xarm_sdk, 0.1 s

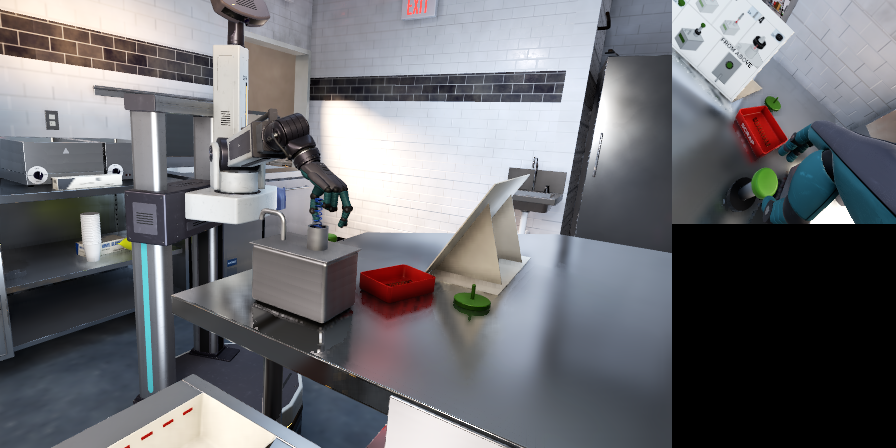R 490 -408 1037, -1 0 -100, 96 -28 -1, 56, tips 15 12 122, 24 83 123, 7 83 123, -9 32 78, -18 33 70. Base. Camera 719 -1346 1241, -22 95 -22, 97 23 6
arm.set_servo_cartesian([490.2, -408.1, 1037.2, -179.7, 0.1, 73.7])
arm.set_gripper_position(511)
arm.move_thumb(15.1, 12.0, 121.9)
arm.move_index(23.8, 83.0, 123.1)
arm.move_middle(6.6, 83.1, 122.9)
arm.move_ring(-8.7, 31.5, 78.3)
arm.move_little(-18.3, 32.7, 70.1)
base.move(0.0, 0.0, 0.0)

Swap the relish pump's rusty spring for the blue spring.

arm.set_servo_cartesian([489.9, -408.7, 1030.4, -179.7, 0.0, 73.6])
arm.set_gripper_position(508)
arm.move_thumb(14.9, 12.2, 121.6)
arm.move_index(23.8, 82.8, 123.0)
arm.move_middle(6.5, 82.5, 122.8)
arm.move_ring(-8.5, 30.9, 77.9)
arm.move_little(-18.1, 32.7, 70.3)
